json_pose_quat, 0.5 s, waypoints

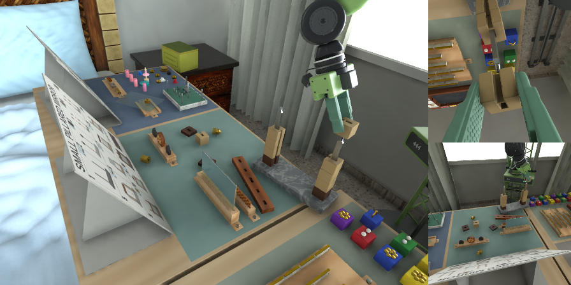R 615 158 240, -32 40 -86, -78 -63 0, 35. Base. Camera 957 686 585, -6 -80 -59, -100 4 4
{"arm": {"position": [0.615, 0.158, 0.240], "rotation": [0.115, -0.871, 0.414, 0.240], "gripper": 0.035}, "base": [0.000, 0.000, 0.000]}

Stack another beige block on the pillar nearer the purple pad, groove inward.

{"arm": {"position": [0.615, 0.158, 0.228], "gripper": 0.000}}
